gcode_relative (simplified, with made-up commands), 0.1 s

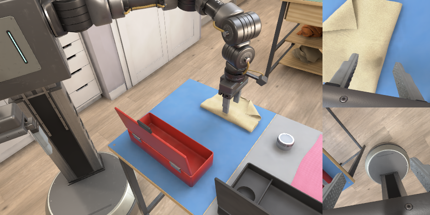R 456 37 1077, 0 0 -100, 0 -100 0, 110. L 365 662 867, 0 0 -100, 37 -93 0, 60. Base. Camera 846 236 1444, -70 23 -67, 41 91 -11

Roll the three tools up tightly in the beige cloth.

T2 G91 G1 X-0.4 Y0.0 Z-8.1 A0.0 B0.0 C0.0 S63.0
